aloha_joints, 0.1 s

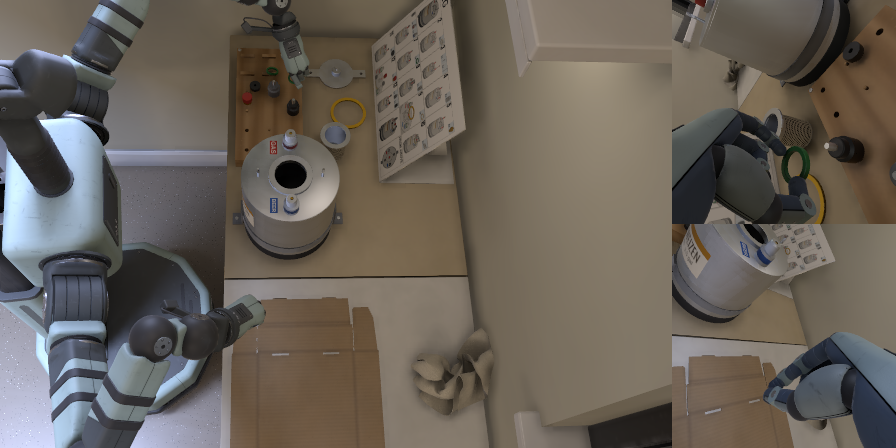R joints 159 78 68 133 78 -26 -60, 360 -264 1048, 0 0 -100, 83 56 0, 0, tips 13 37 104, 14 46 105, 5 37 57, -8 35 50. L joints 136 45 5 80 -6 -50 -108, 540 363 900, 20 4 -98, -20 98 0, 16, tips 14 -19 91, 14 -57 92, 5 -38 53, -8 -35 48. Torso joints 653. Base. Camera 372 -599 2264, 14 38 -91, 99 -14 9
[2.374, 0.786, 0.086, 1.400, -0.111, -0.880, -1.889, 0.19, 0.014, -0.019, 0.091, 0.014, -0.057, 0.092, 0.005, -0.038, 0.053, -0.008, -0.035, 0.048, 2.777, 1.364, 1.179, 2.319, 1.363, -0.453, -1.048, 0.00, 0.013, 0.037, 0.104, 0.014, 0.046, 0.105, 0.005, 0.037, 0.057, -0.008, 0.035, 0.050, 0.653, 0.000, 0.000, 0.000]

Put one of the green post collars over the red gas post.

[2.510, 0.738, 0.082, 1.530, -0.064, -0.836, -1.815, 0.01, 0.014, -0.023, 0.090, 0.015, -0.052, 0.090, 0.005, -0.038, 0.053, -0.008, -0.035, 0.047, 2.777, 1.364, 1.179, 2.318, 1.362, -0.452, -1.048, 0.01, 0.013, 0.039, 0.103, 0.014, 0.044, 0.104, 0.005, 0.037, 0.057, -0.008, 0.035, 0.050, 0.653, 0.000, 0.000, 0.000]
